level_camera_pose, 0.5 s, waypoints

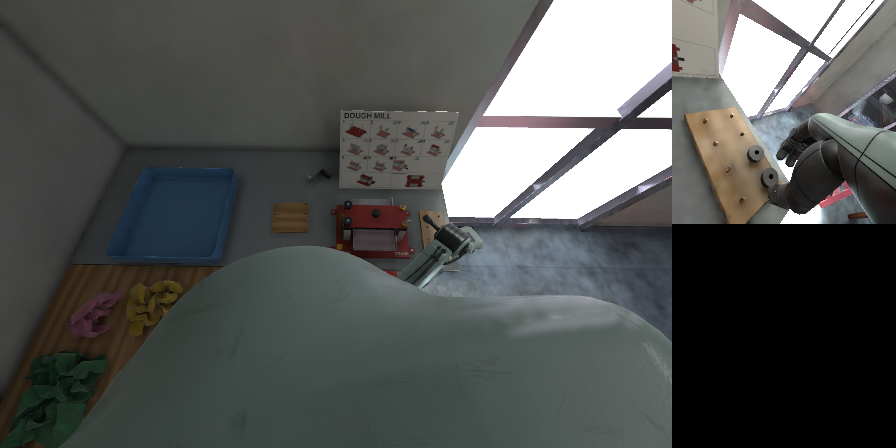R 402 843 334, 0 100 0, 91 0 41, 38, tips 20 28 149, 30 84 150, 8 84 150, -13 48 79. Base. Camera 1699, 0 89 45, 100 0 0
R601711334500600500591500541038t500500500i500500500m500500500r500500500 B500500500

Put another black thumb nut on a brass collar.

R599714335500600500591500541038i500501500
